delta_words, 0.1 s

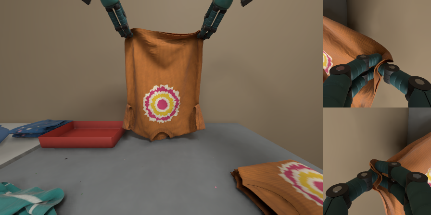R 158 -175 466, -19 61 77, -8 77 -64, 0, tips 0 -4 146, 12 5 147, -12 5 147. L -130 -176 461, 18 62 77, -10 -76 64, 0, tips 0 7 146, 12 -1 146, -12 -4 148. Base. Head 0 14. Camera 1094, 0 24 97, 100 0 0

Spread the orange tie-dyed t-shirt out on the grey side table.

R right 1 up 12 away 37 tipaway 3t500533477i500472484m500473484 L left 1 up 12 away 37 tipaway 2 tipright 1 open 1t500468478i500525485m500530482 B500500500
